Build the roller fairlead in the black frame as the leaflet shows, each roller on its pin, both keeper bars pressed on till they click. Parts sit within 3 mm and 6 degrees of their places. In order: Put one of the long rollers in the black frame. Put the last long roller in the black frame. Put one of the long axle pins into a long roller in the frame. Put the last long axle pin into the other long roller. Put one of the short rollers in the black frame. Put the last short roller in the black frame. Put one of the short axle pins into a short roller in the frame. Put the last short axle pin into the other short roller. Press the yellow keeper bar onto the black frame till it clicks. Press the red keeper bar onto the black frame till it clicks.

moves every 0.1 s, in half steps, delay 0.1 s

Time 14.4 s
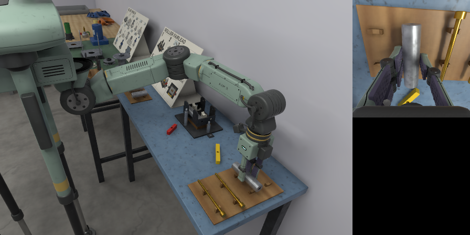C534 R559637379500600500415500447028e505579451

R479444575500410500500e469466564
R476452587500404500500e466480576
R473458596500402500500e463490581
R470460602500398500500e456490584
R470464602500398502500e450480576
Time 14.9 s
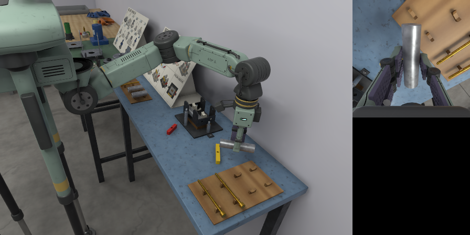C534 R553624401501600500484500401028e496572468

R469466604501398502500e446484573
R469466604501400502500e445492570
R471470606500398500500e435486568
R472476602500400500500e437490562
R470480602500400502500e439500559
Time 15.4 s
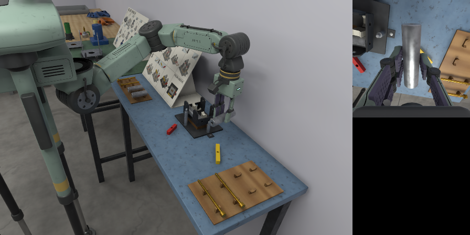C534 R545616429501600500570499429028e481568488

R470486602500400502500e433492553
R470494602502400500500e430490548
R470504600502400500500e438510548
R473514590500408500500e441514543
R479522575500424500500e449504530
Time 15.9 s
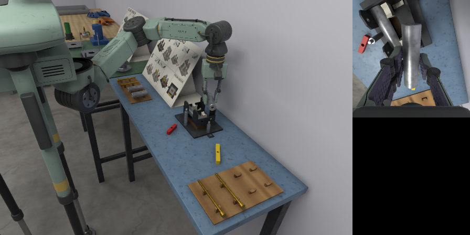C534 R536615455500600500599500514028e463568503

R485520550500450500500
R492510523502474500500
R498502508
R500498500500500500500
hold
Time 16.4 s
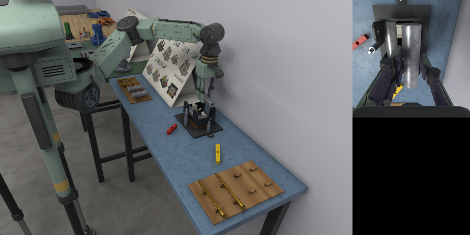C534 R534619464500600501590500544028e455569508

R500498500
R500512500
R500528500
R500540500
R500542500
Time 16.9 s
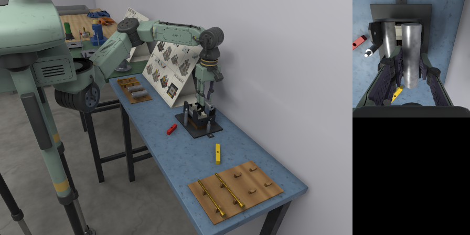C534 R534624465500600500590500544028e455571508

R498544500e503516505
R500542500e501514504
R500532500e501512504
R500522500
R498510500
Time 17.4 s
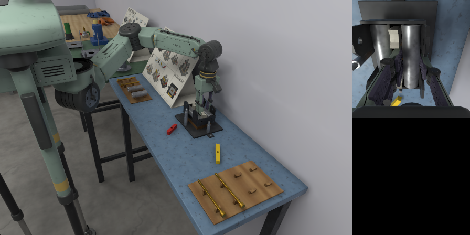C534 R534635464500600500590500544028e456575510

hold
hold
R500500500500500502510
R500500500500500502505
hold
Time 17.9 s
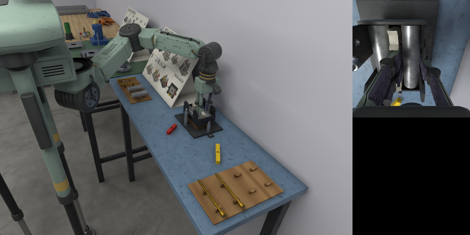C534 R534636464500600500590500545030e456576510

hold
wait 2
R500470500
R500440498
R503418495502500499500
R508416484e508456477
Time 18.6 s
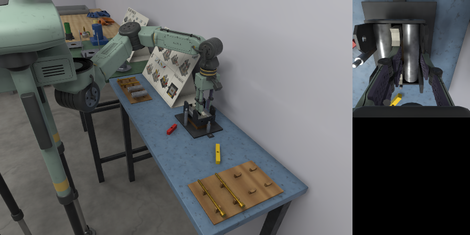C534 R534630464500600500590500544033e456574510

R528438447500500498500e536462464
R548462409501500496495e567472449
R557488391503500497500e582484438
R560502385503500497500e586492431
R560514387501500496500e582500428
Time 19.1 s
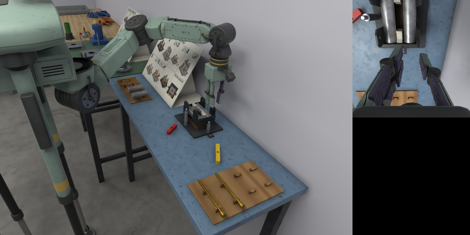C534 R543616448502600501590498544028e468565498

R561520384501500496500e580504421
R558524389501500496500e574510420
R558526389501500496500e572516413
R560528387501500494500e567520408
R559532389e560524404
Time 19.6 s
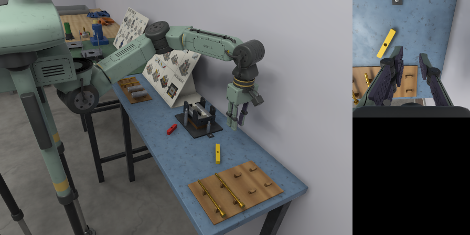C534 R558621417504600503590495544028e490567476

R559532389499500496500e556528397
R559532391499500496500e549530391
R557534391501500496500e541534382
R553532398501500496500e531534380
R544526418
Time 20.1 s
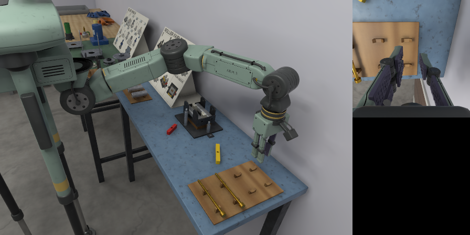C534 R574629388506600504589493544028e504575447

R531518444
R517510473501500496500
hold
hold
hold
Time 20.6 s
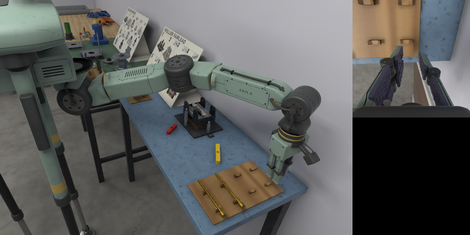C534 R581633375507600505589491544028e507580429

R502500500
B492498500
B477496500
B461494500
B450493500
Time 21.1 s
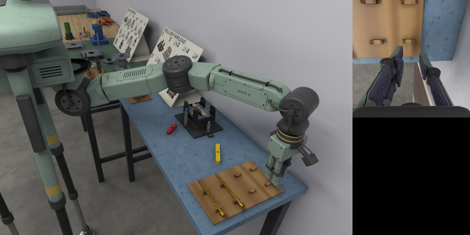C534 R579633373508600504589491544028e504580427

B445492500
B447493500
B453493500
B464495500
B481497500
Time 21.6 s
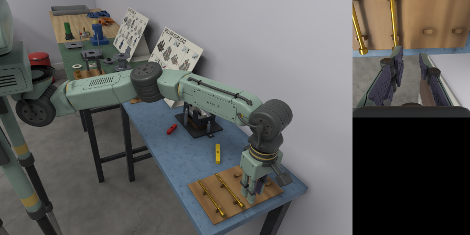C534 R556633356508600504589491544028e482580411

hold
hold
hold
hold
hold
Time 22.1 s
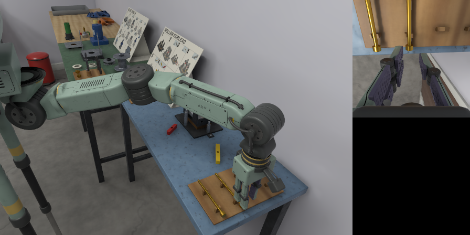C534 R552633353508600504589491544028e478580408

hold
hold
R498522500
R498542500
R500548502
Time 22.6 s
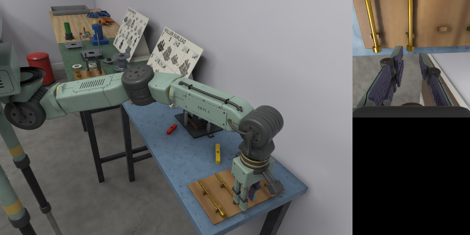C534 R552636353508600504589491544028e478581408

R501540502500500500479
R502524500
R500510500
hold
hold
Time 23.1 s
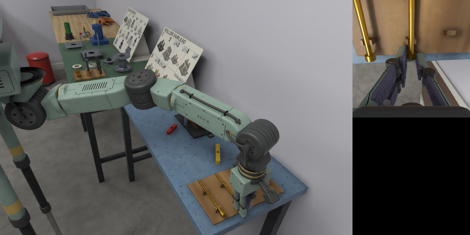C534 R552643353508600505589491544015e479585410

hold
hold
R500478502500500502500
R501460511
R505464547499500504500e493478527
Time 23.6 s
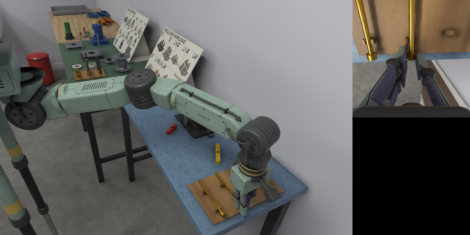C534 R552640354507600504589492544014e479584410

R507480586499500504500
R510484614499500506500
R509480618499500506500
R509472618499498506500e485486566
R509468616499498504500e483482560
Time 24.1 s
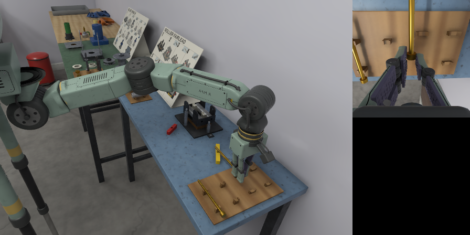C534 R554634379504600502589496544014e477581425

R509468618499500504500e482486553
R508476620499500504500e486492548
R508500612499500504500e487504544
R509524603e491516543
R507538578501500502500e494520531
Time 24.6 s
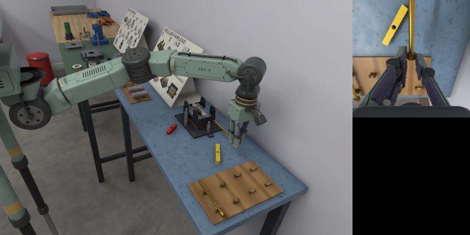C534 R556629409500600501589499545014e472578439

R504538549
R501522519
R499508504500500500500
hold
hold
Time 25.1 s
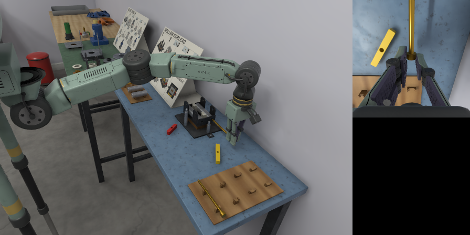C534 R557636418500600501589500545014e471582445

R497500505
R493502513498500500500
R491502518
R491500520
R488500524
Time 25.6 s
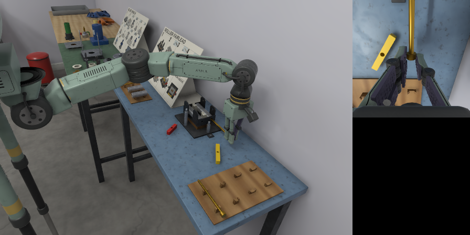C534 R555636421500600500589500545014e470582448

R485500533
R481500541
R475498547e475490539
R474500551e471490542
R474500551e471494540
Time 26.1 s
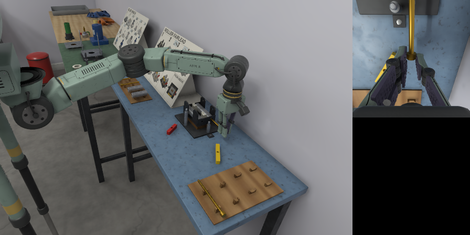C534 R550636431500600500589500545014e465581456

R478500546e475496533
R479500542
R487500526
R496500509
hold
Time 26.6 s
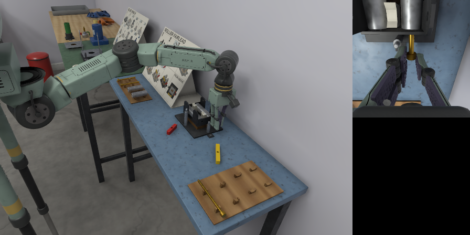C534 R545636441500600500589500545014e458580465

hold
R500500500500500500510
R500500500500500500507
hold
hold
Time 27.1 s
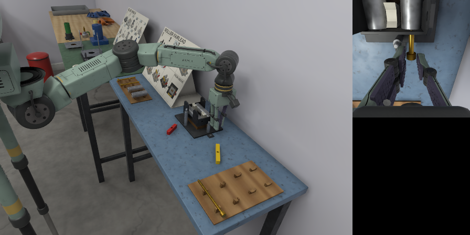C534 R545636441500600500589500545021e458580465

R504500491
R512500476
R520500472
R525500482
R520500501
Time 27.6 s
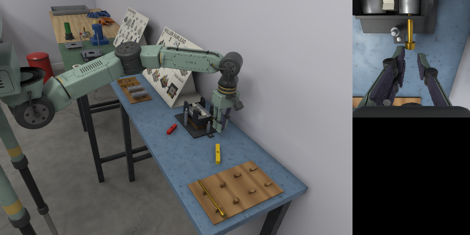C534 R549636437500600500589500545022e461581462

R508500518
R494500531
R486500538
R485500535
R488500524e486490515
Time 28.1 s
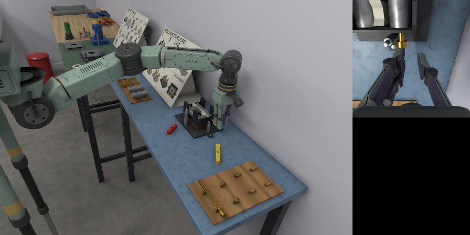C534 R549636443500600500589500545022e461582462

R492500514e492492508
hold
hold
R503488495
R506476485
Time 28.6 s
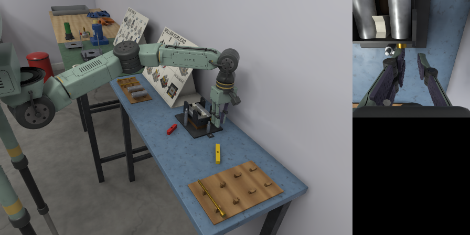C534 R547636446500600500589500545022e459581464

R507462467
R505458450500500498507
R495474422503500497500
R488494396503500497500e505482481
R485508383503500497500e510486476
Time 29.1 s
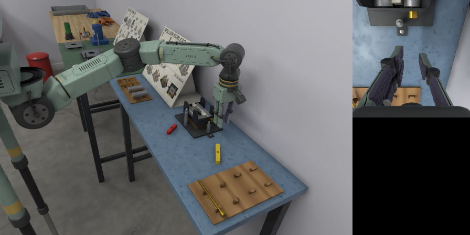C534 R548628432501600501589498545029e461577460

R485510383501500496500e516490471
R483510380e520494464
R485508381500502498500e522496456
R485506383500502498500e525498451
R484506384500500498500e524498446
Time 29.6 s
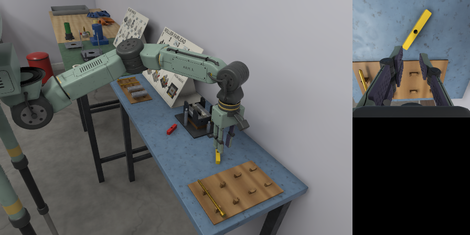C534 R544630400504600503590495544029e466574451

R487504383500500498500e527498437
R486504379501500496500e526500432
R487506383e525502428
R486510385e521504425
R486514385500500498500
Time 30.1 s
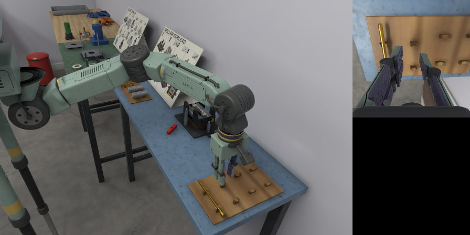C534 R540632368506600504589493544029e473574433

R486518393
R488520416500502498500e502490435
R494518445e495474449
R498508475499500498500e494478476
hold
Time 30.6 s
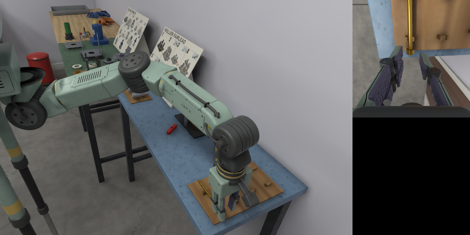C534 R537636346507600505590491543029e476573414

hold
hold
hold
R502514500
R502526500e503504497
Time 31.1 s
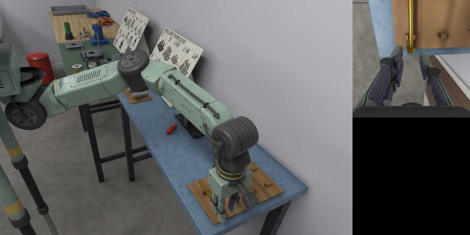C534 R537637346508600504589491544029e475572413

R504530501e501500496
R502524500500500500479e500500498
R500516500
hold
hold
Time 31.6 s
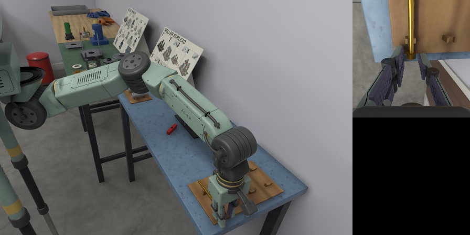C534 R538643346508600504589491544022e476573413

R500500500
hold
hold
hold
hold
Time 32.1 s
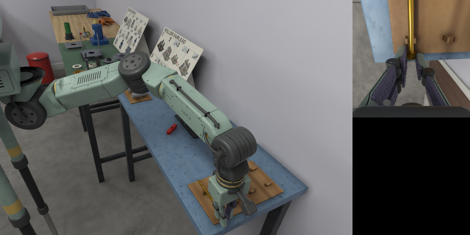C534 R538643346508600504589491544014e476573413

R501478502
R503460513
R506462549499500504500
R511478587499500506500e488486561
R513488611497498505500e484486577
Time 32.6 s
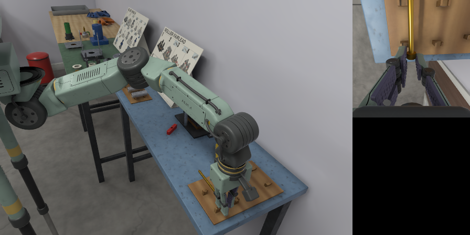C534 R539637353507600504590493544014e475571416

R509486618497498505500e479486581
R507482617499500506500
R508480620e482508578
R511482618499500504500
R514486621499500506500
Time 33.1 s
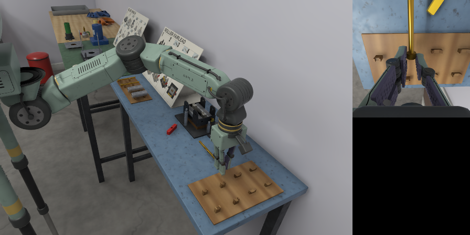C534 R541632384503600501590497544014e469569438

R519498618
R521514604
R521526578500500502500e494516523
R518526552
R511516523
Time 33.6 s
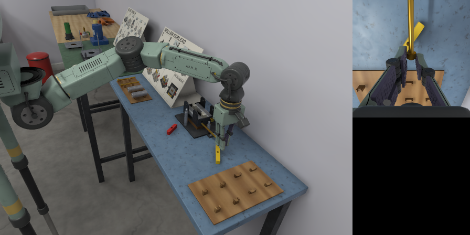C534 R546635411500600499590500544014e465573451

hold
hold
hold
hold
R496500507
R493500513502502500500
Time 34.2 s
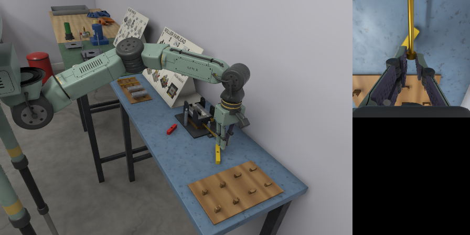C534 R547636413500600500590500544014e465574452

R492500516
R490500516
R489500518
R490498524
R483500533
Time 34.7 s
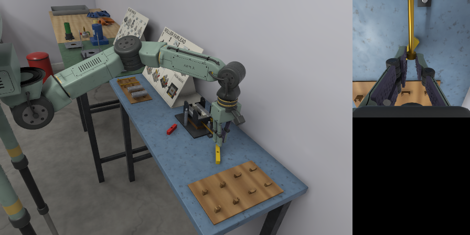C534 R544636417500600501590500543014e463574455

R478500544500500502500e475494533
R475500549e470492536
R476500554e468490535
R474500551
R474500551
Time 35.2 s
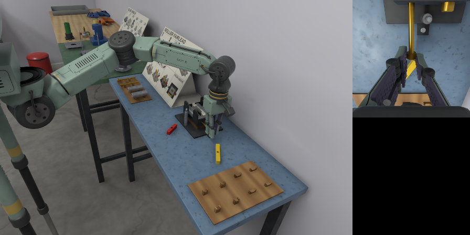C534 R538636429500600500590500544014e456572464

R477500548e473508532
R481500541e477520531
R488500524e486518521
Re496508507
hold
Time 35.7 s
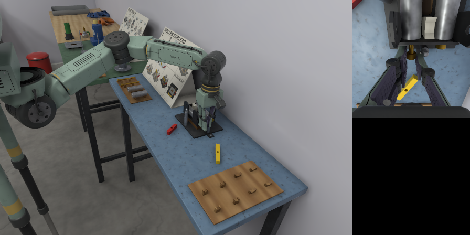C534 R533636439499600500590500543014e450575472

hold
hold
R500502500500500500510
R500502500500500500507
hold
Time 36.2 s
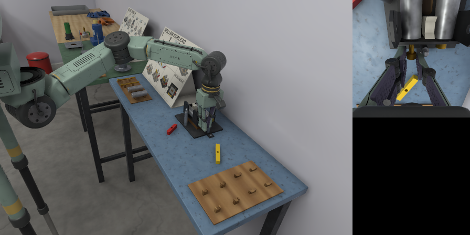C534 R533636439499600500590500543019e450575472

hold
R500500498
R503500488
R502500478
R492500482
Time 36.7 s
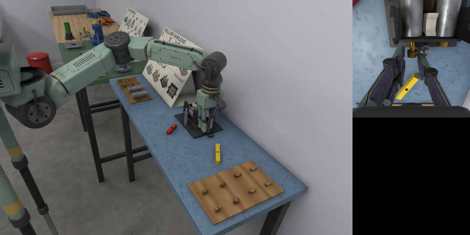C534 R534636437499600500590500543022e450575472

R481500493
R478500513
R481500526e475492518
R487500526
R492500516
